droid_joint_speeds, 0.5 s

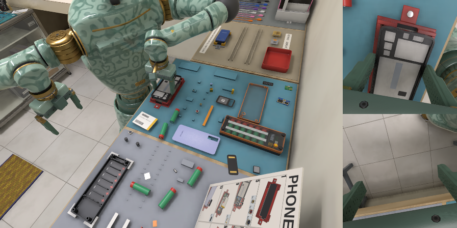R joints 102 90 -66 138 153 -130 67, 342 -359 100, 0 1 -100, -50 87 1, 110. L joints 118 16 -96 120 129 -98 -108, 383 14 42, 1 -1 -100, -88 -48 0, 72. Torso joints 197. Base. Camera 926 -267 610, -56 31 -77, 57 81 -9

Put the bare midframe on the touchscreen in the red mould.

[0.00, 0.00, 0.00, 0.00, 0.00, 0.00, 0.00, 0.00, -0.08, 0.00, -0.04, 0.02, -0.13, 0.03, 0.02, 0.40, 0.000, 0.000, 0.000, 0.000]
